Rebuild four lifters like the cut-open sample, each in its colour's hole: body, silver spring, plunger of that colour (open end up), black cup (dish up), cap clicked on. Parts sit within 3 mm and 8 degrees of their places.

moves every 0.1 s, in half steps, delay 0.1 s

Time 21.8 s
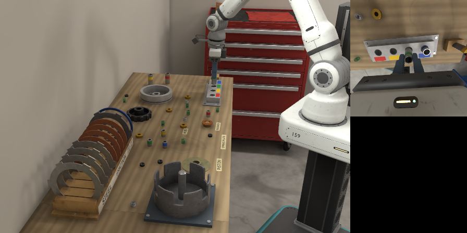C526 R546650649500600500515500599020e595530600

R500520500
R499524498
R500526500
R500522500
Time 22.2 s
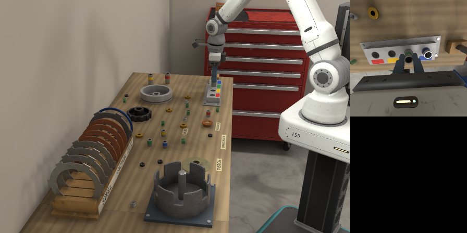C526 R546655649500600500515500599020e593532602

R500512500
hold
hold
R500500500
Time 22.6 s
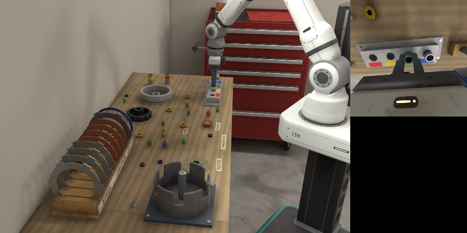C526 R546658649500600500515500599020e592533603

R500500500
R500500500500500500517
hold
hold
hold
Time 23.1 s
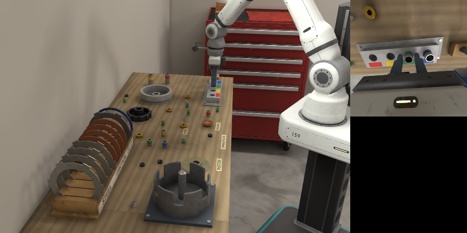C526 R546658649500600500515500599034e592533603

hold
hold
R500486500
R500464500
R484450509
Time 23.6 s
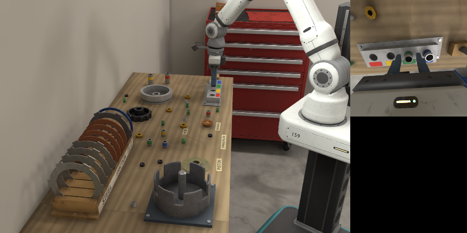C526 R546656649500600500515500599037e592533603

R454452525
R424468540
R408484549
R407494550
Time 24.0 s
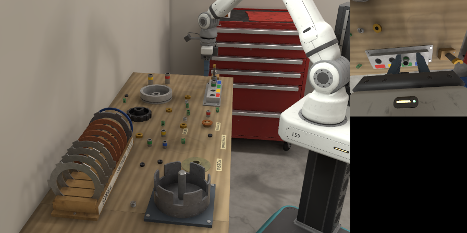C526 R535648655500600500515500599037e591533602

R405498551
R405500551
R406502553
R406502553501498502500
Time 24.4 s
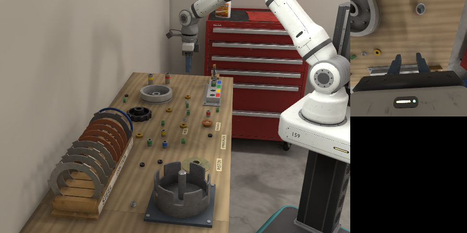C526 R516648665501600500515500599037e580545610

R405506551
R415512545
R435522536
R460520523
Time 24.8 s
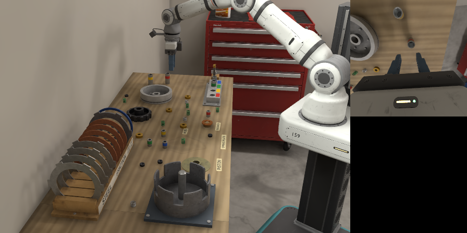C526 R499649674501600500514500599037e568562617

R483512510
hold
hold
hold
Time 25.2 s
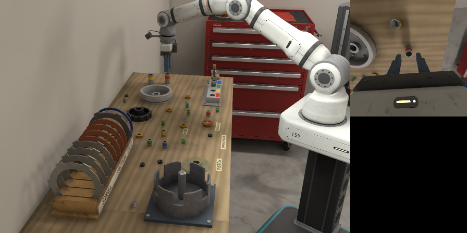C526 R495652676500600500514500599037e564569619

hold
R500520500
R499540503
R500546500
R500532500
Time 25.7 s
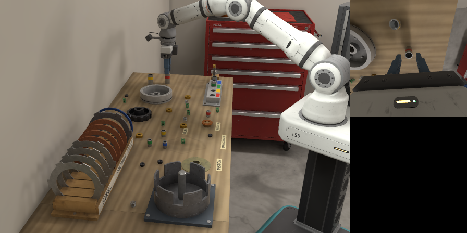C526 R495655677500600500514500599037e564570619

R502516499
hold
hold
hold
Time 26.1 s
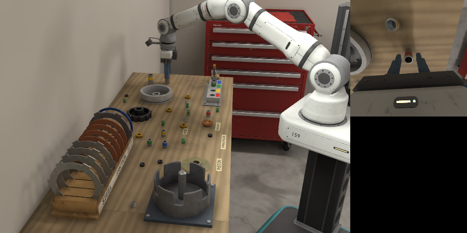C526 R495660677500600500514500599037e563572620

R500498500500500500463
hold
hold
hold
hold
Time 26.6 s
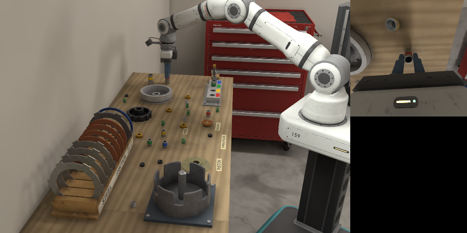C526 R495660677500600500514500599021e563572620

hold
R500496500
R499476498
R501450497
R508422490
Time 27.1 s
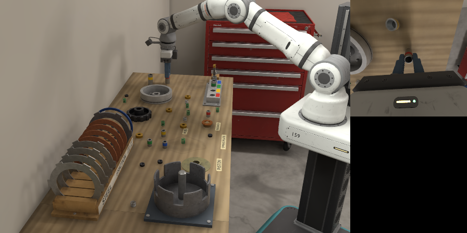C526 R495659677500600500514500599020e563572620

R521410476
R541422455
R556446434
R568474423
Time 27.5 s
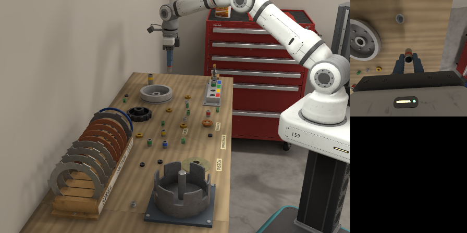C526 R499643672500600501514499599020e569559615

R571488419
R572496418
R572498418
R572500418
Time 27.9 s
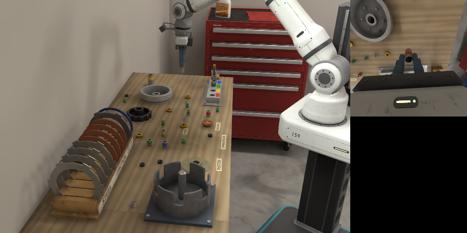C526 R513639657500600501514499599020e580541604

R572500418
R572500418
R572502418
R572514421
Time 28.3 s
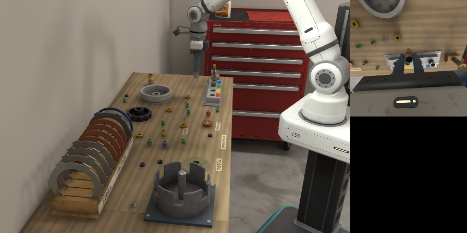C526 R528640640500600501514499599020e590530594

R566526426
R547540446
R527546468
R511534487
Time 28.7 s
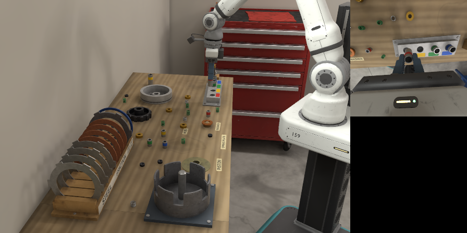C526 R541644626500600501514499599020e598524586

hold
hold
hold
hold
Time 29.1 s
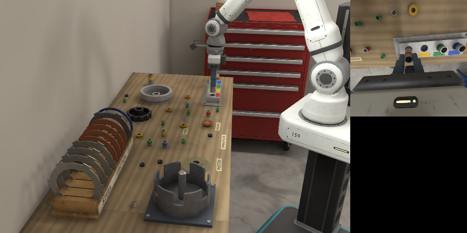C526 R542649624500600500514500599020e597525587

hold
R500510500
R498520501
R498524501
